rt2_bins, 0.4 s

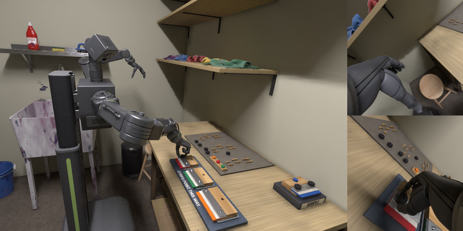R 441 -297 56, 0 0 -100, 100 -2 0, 16, tips 9 20 104, 16 60 105, 5 37 59, -8 35 53, -18 33 48. L 378 449 372, 0 0 -100, -100 0 0, 81, tips 13 10 103, 18 -89 104, 3 -90 105, -11 -90 102, -24 -88 86. Base. Camera 27 -1065 559, 39 87 -31, 92 -40 6

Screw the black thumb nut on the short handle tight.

0 128 128 128 128 128 128 255 127 138 128 130 118 127 128 128 128 128 128 128 128 128 128 128 128 128 128 128 128 0 128 128 128 128 128 128 128 128 128 128 128 128 128 128 128 128 128 128
